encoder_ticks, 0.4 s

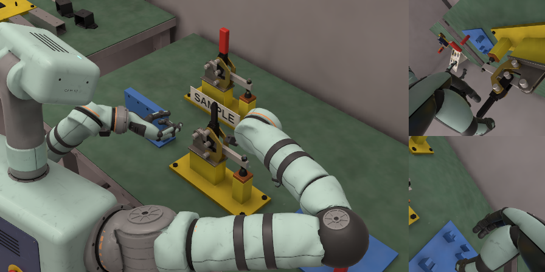R joints 86 90 -68 130 93 -98 103, 472 -308 196, -2 -16 -99, 98 -21 1, 48, tips 13 9 105, 18 69 105, 3 70 105. L joints 37 23 -29 136 46 -74 -57, 465 -3 221, 97 -22 -9, 23 95 21, 19, tips 13 -17 104, 13 -62 105, 6 -36 62. Torso joints 217. Base. Camera -344 -616 1034, 64 41 -65, 55 -84 1
3026,3076,1274,3524,3109,931,3218,48,13,9,105,18,69,105,3,70,105,2474,2306,1718,3598,2566,1211,1397,19,13,-17,104,13,-62,105,6,-36,62,217,0,0,2048

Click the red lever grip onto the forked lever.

2842,3313,1262,3501,2976,1363,2952,48,13,8,105,17,70,105,3,70,105,2473,2306,1718,3596,2565,1213,1396,19,13,-17,104,12,-62,105,6,-36,62,217,0,0,2048
